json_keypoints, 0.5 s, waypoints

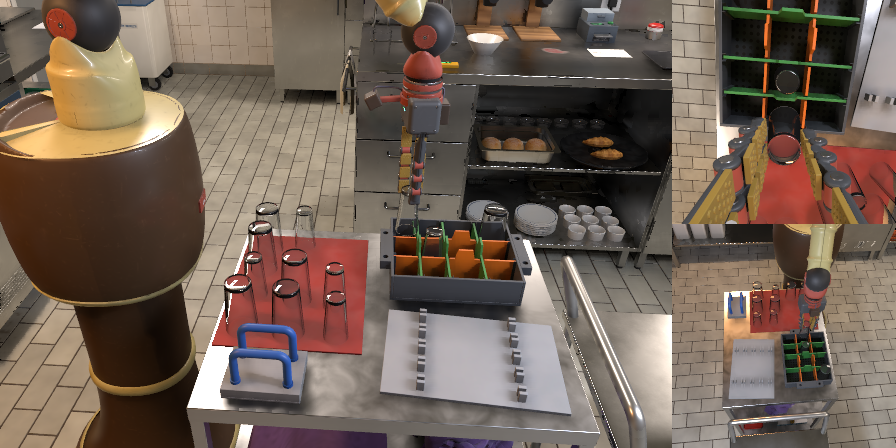R 619 -152 183, -1 0 -100, 3 -100 0, 32. Base. Camera 461 -1072 699, 2 84 -54, 100 -2 0
{"arm": {"points": [620.4, -152.1, 303.3, 618.7, -126.4, 183.3, 620.2, -178.5, 183.4]}, "base": [0.0, 0.0, 0.000]}

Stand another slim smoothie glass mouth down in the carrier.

{"arm": {"points": [620.5, -152.1, 296.1, 619.4, -130.2, 176.1, 620.7, -174.8, 176.2]}}
